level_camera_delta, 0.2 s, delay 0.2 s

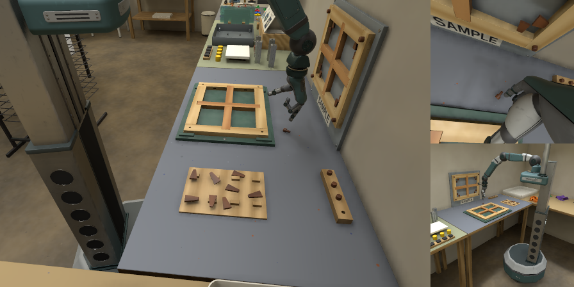R 241 466 817, -48 80 35, 65 60 -47, 72, tips 15 -13 123, 15 106 124, 6 44 75. Base. Camera 1366, 1 62 79, 100 -1 0

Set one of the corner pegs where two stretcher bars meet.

R503507498500479489477t500515502i500481502m500500500
